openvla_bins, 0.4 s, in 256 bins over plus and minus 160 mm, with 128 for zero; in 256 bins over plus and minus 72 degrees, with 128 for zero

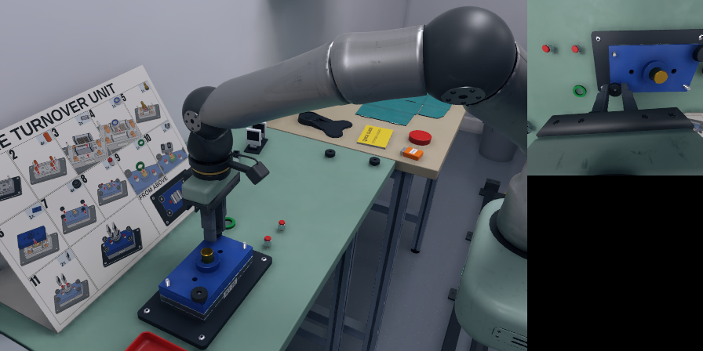R -85 93 844, -1 84 54, -41 49 -77, 22. Base. Camera 1467, 1 -84 -54

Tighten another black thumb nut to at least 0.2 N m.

128 128 128 128 127 127 82 128 128 128
